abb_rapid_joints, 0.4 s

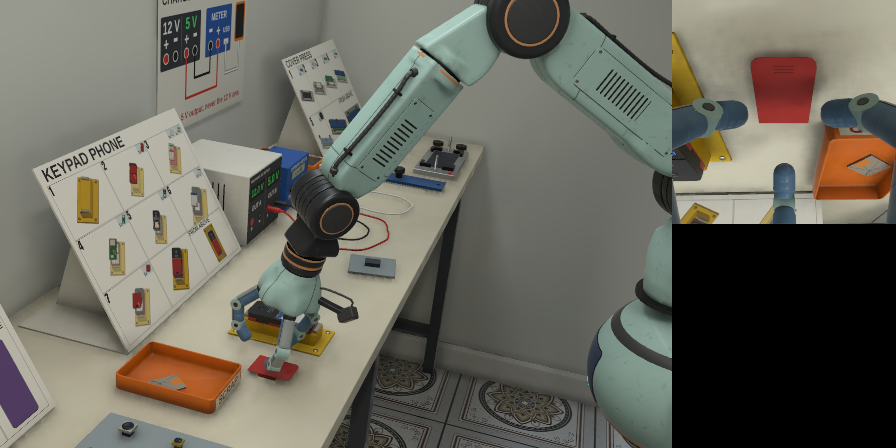R joints -32 44 95 -27 22 -12, 500 294 36, 26 4 -96, 37 92 14, 58, tips 0 -37 139, 32 18 139, -32 19 138. Torso joints 284. Base. Camera 17 1185 654, 37 -85 -38, -90 -44 9
MoveAbsJ [-31.7,43.8,95.4,-26.9,22.4,-12.1], vmax, fine, tool0;
g_MoveTo 57.8;
Set_thumb [0.0,-36.6,138.6];
Set_index [32.3,18.4,138.6];
Set_middle [-31.9,18.7,138.2];
Set_torso [284.0];
Set_base [0.0,0.0,0.0];

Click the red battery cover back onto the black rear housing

MoveAbsJ [-31.3,46.2,93.7,-27.2,21.5,-12.1], vmax, fine, tool0;
g_MoveTo 57.7;
Set_thumb [0.0,-36.5,138.0];
Set_index [32.3,18.3,138.3];
Set_middle [-32.2,18.8,138.3];
